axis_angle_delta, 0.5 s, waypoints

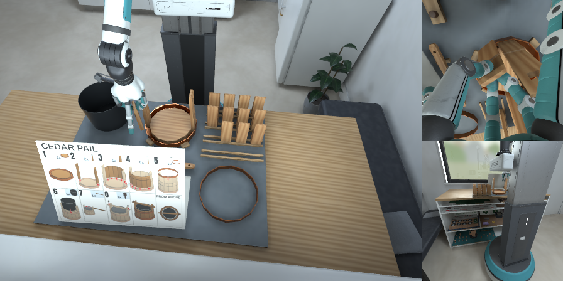R 565 -134 1015, -12 -5 -99, -38 92 0, 8, tips 0 -12 147, 100 -32 140, 6 9 147, -7 10 146, -99 -32 140. Base. Camera 1164 150 1704, -56 -1 -83, -3 100 2

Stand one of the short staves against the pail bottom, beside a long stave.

position: -0.1 0.4 -0.8; rotation: 0.29 -0.84 -0.46 0.6; gripper: 0.0; thumb: 0.0 1.4 -0.8; index: 0.0 0.0 0.0; middle: -0.6 -1.2 -0.7; ring: 0.5 -1.0 -0.6; little: 0.0 0.0 0.0
base: 0.0 0.0 0.0
